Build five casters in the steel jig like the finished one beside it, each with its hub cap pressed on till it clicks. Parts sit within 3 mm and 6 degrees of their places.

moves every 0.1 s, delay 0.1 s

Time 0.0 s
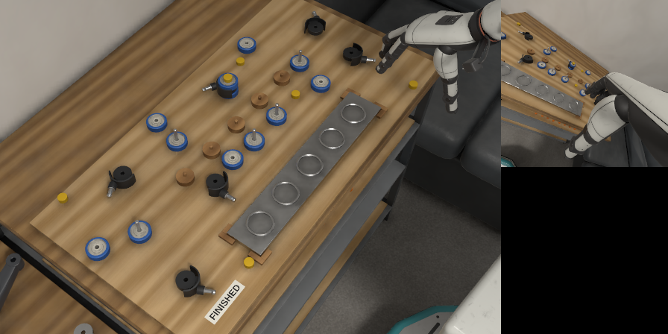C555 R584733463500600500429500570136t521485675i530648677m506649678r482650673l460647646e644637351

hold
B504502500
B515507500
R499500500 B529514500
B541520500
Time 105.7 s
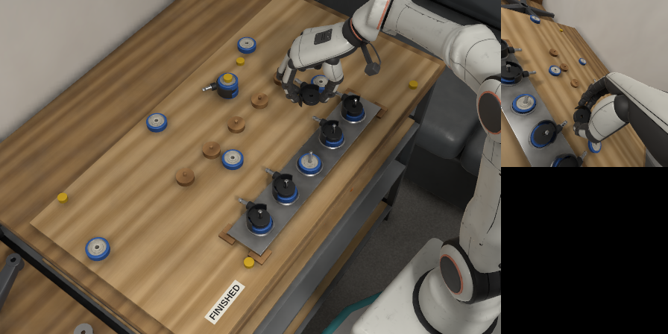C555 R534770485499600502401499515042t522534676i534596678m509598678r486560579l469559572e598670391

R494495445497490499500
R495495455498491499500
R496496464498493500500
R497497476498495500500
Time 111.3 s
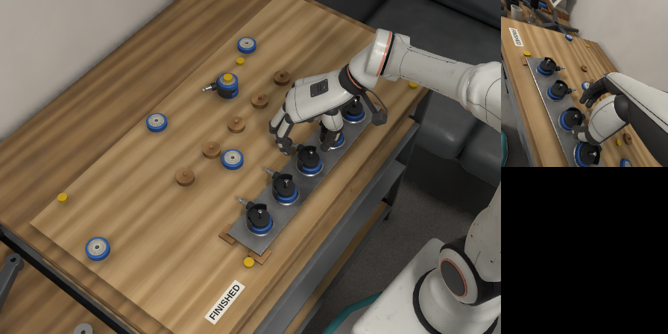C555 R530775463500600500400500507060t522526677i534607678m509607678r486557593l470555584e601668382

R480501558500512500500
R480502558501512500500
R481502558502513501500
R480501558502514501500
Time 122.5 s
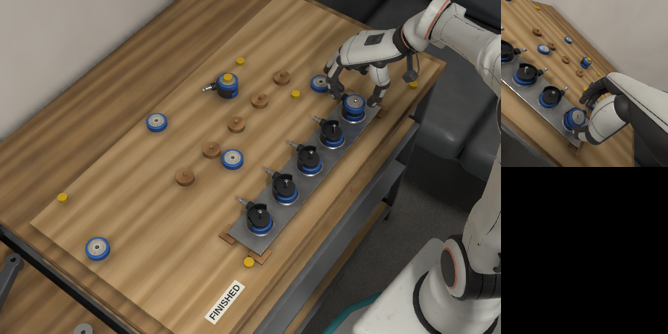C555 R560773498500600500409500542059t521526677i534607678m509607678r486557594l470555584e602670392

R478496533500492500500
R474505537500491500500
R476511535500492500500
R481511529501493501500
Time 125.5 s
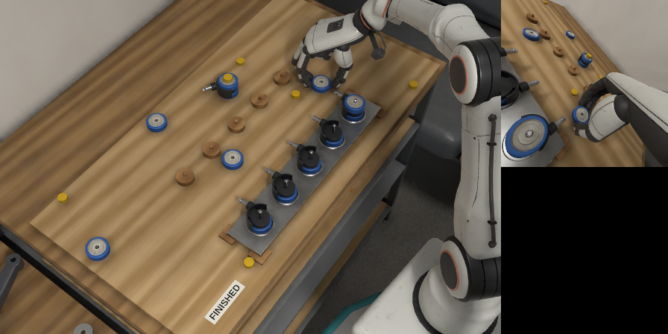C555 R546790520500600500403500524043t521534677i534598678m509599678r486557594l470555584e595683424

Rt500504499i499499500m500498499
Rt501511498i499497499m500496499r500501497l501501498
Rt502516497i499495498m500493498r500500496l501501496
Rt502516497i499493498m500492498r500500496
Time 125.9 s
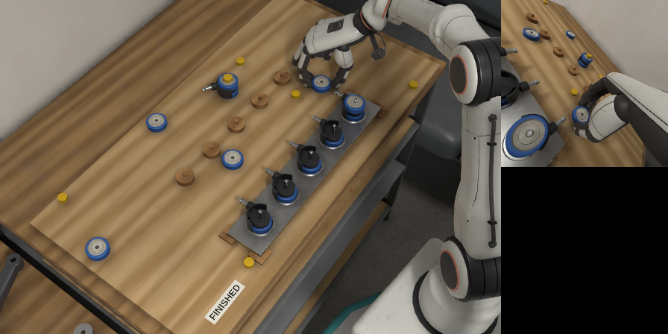C555 R546790520500600500403500524042t521535677i534597678m509599678r486557591l470556582e595683424

Rr500500496l501501496
R500499499t501515497r500500496l501501497
R500498499r500501496l500501497
R500494499r500501496l500500497
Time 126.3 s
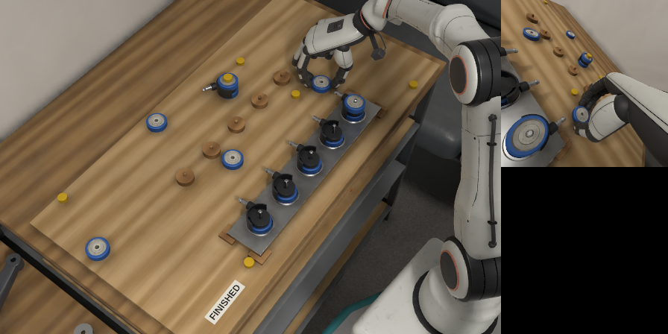C555 R546790520500600500403500524041t522535677i534597678m509598678r486557586l470557578e595683424

R500489497r499501496l500501497
R501479493
R502471487500501500500r499501497l500501497
R503466476
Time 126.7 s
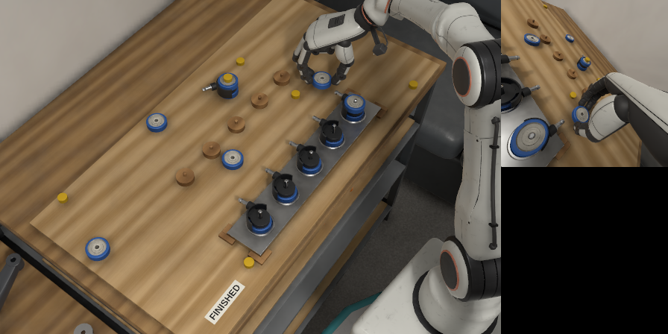C555 R546782517500600500403500525041t521535677i534597678m509598678r486558582l469559574e596680419

R503467464500501500500r500502498l500501498
R503473453500501500500
R504480448500501500500
R504487452499501500500r500502499
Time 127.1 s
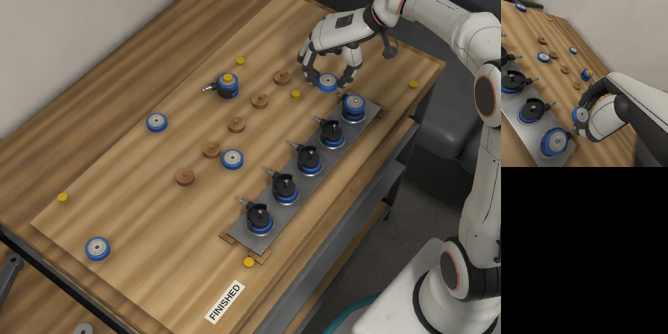C555 R547770498499600502404499527041t521535677i534597678m509598678r486560580l469560572e599671398

R504490458498501499500
R503492465498501499500
R502494473
R502496482
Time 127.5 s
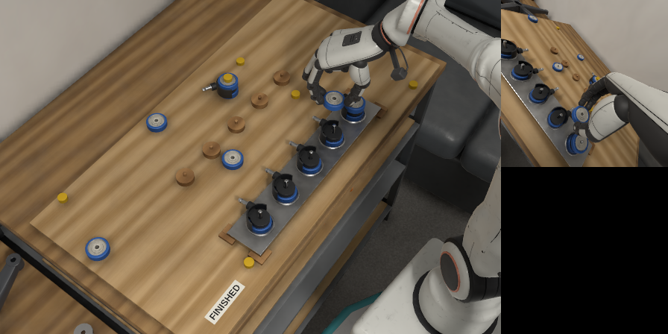C555 R549766483500600501404499529041t521535677i534597678m509598678r486561579l469560572e602668382

R501497489499500500500
R501499495
R500500499499500500500
R500500500
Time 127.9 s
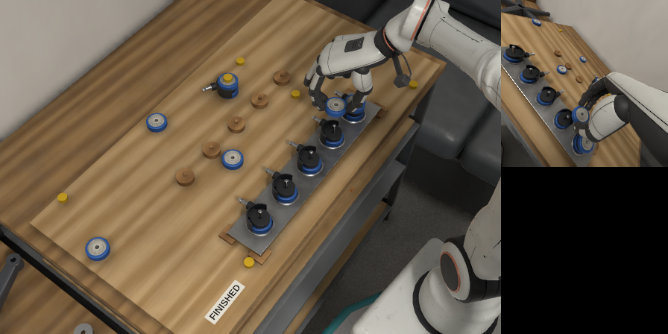C555 R549766480500600501404500529041t521535677i534597678m509598678r486561579l469560572e603668380

hold
hold
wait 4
R501501498
R501502495t500515497
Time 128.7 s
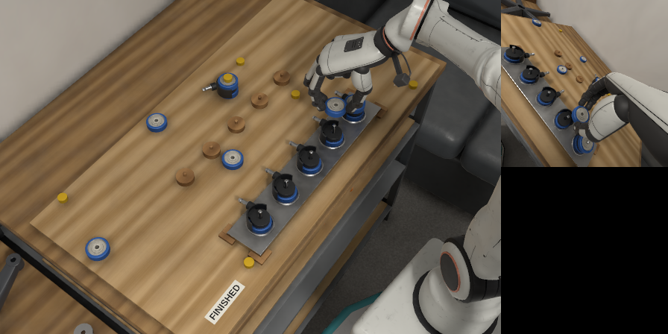C555 R549766480500600500404500529041t521535677i534597678m509598678r486561579l469560572e603668380

R500504492
R500506490
R500508491
R500509493
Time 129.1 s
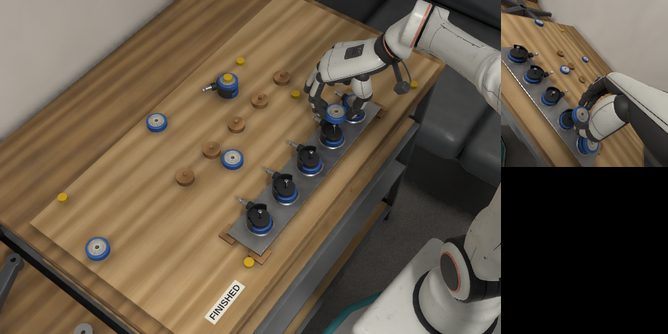C555 R549769476500600500404500529041t521535677i534597678m509598678r486561579l469560572e603668377

R500510495
R500510497
R500508499
R500507500
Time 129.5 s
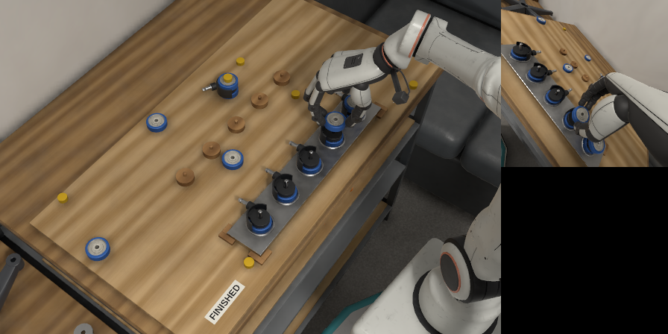C555 R549773475500600500404500529041t521535677i534597678m509598678r486561579l469560572e603668378

R501504500
R501503500
hold
hold
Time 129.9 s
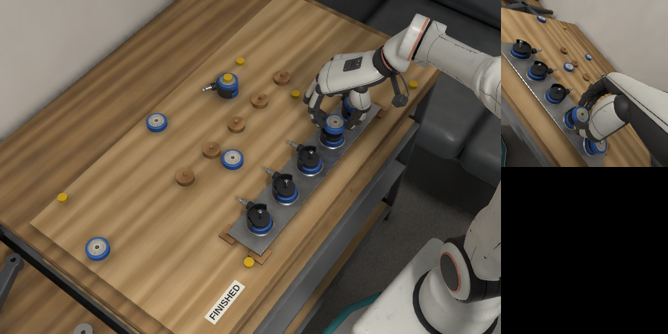C555 R549775475500600500404500529041t521535677i534597678m509598678r486561579l469560572e603668378

hold
R500501499
R500504499
R500506500
R500506500t501511498i500495499m500494498
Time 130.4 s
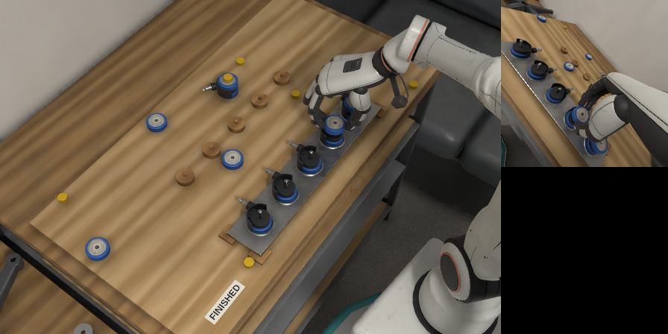C555 R549777475500600500404500529041t521535677i534597678m509598678r486561579l469560572e603668379

R500505500t500504500i500498500m500498500
Rt500499500i500501500m500501500
R501501499t500499500
Rt500499500i500502500m500502500
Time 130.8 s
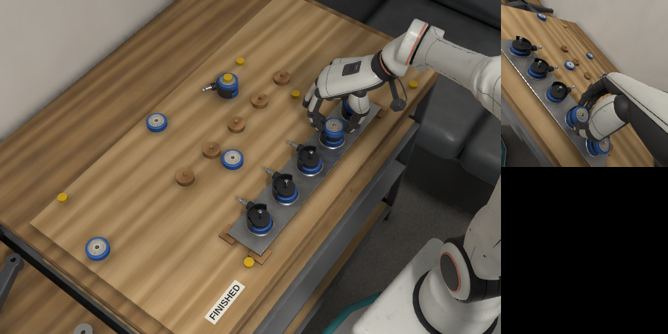C555 R549778475500600500404500529044t521533677i534598678m509600678r486561579l469560572e603668380

Rt500498500i500503500m500502500
Rt500494500i500506500m500506500r500499502l500499502
R500499500t501493500i500506500m500506500r500500505
Rt501495500i500505500r500499506l501497507
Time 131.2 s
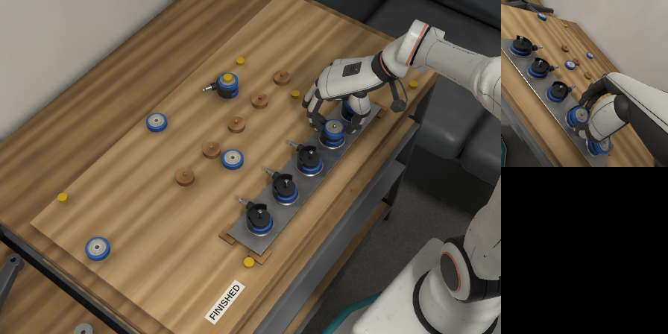C555 R549778475500600500404500529053t521529677i534603678m509604678r486561581l469559573e603668380

Rr500495506l501499504
R500496500r500496506l501498507
R500491500r499501505l501499506
R494483501r500501505l501498504
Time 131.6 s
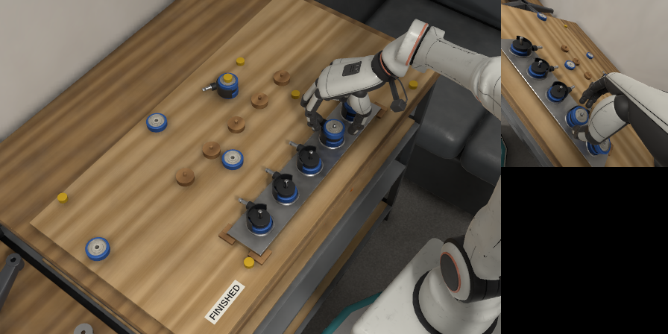C555 R549776475500600500404500529060t521526677i534607678m509607678r486557590l470556582e603668379

R484477502r500500503l500500502
R468480504500501500500r500499502l500500501
R453490506
R443499508500501500500
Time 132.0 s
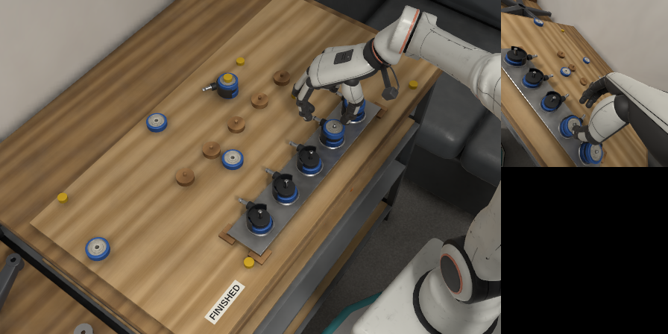C555 R539769477500600500404500530060t521526677i534607678m509607678r486557593l469556584e602668381

R440504508500502501500
R439506508
R439506508501502501500
R439506508
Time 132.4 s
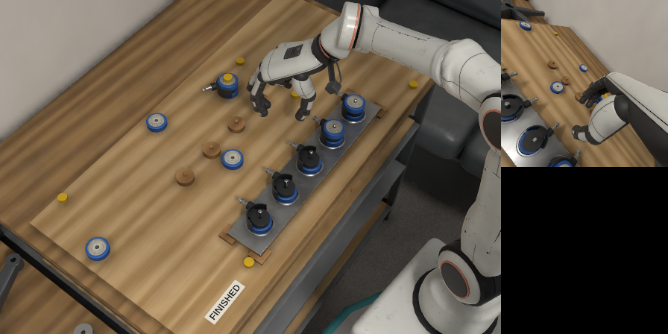C555 R512771480501600499405502531060t521526677i534607678m509607678r486557593l469556584e593671393

R438506508501501502500
R439506509501502503500
R440506509
R440505508501502502500
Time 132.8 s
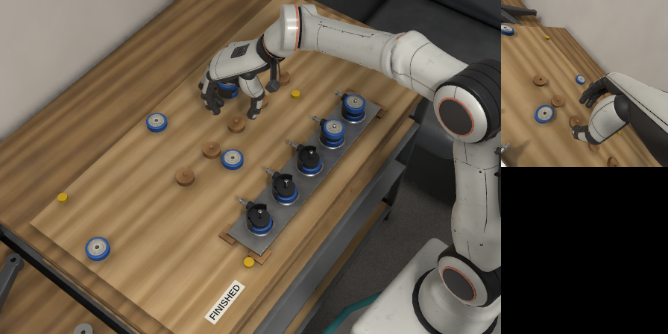C555 R485774484501600499406502534060t521526677i534607678m509607678r486557593l469556584e578677405

R440505508
R444505507501501502500
R450505507501501502500
R457504506502502502500
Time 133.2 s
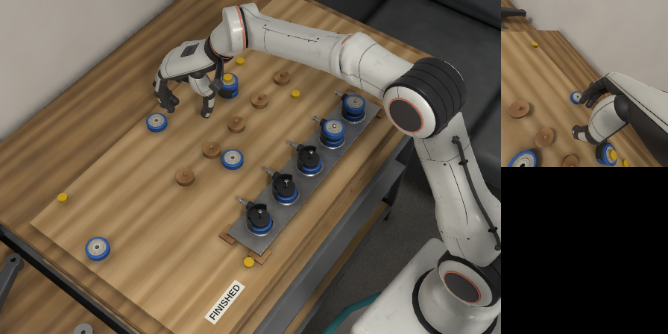C555 R460776488501600499407502536060t521526677i534607678m509607678r486557593l469556584e563688414

R466503505
R476502504
R485501503
R494500501
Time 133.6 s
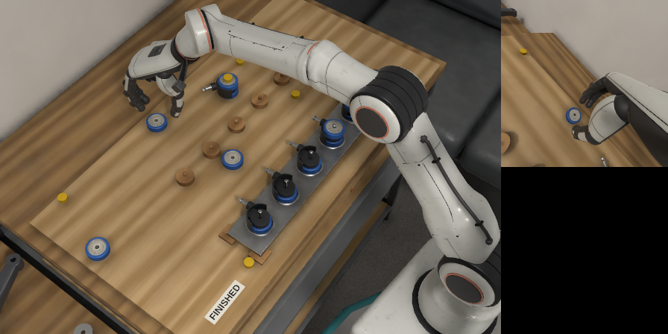C555 R445778490501600500407501537060t521526677i534607678m509607678r486557593l469556584e555695417

R499500501
hold
hold
hold
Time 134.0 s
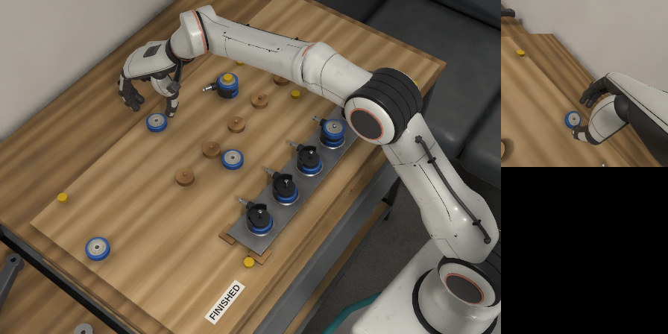C555 R444778490500600501407500537060t521526677i534607678m509607678r486557593l469556584e555695417

hold
hold
R502498500
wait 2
R501500500
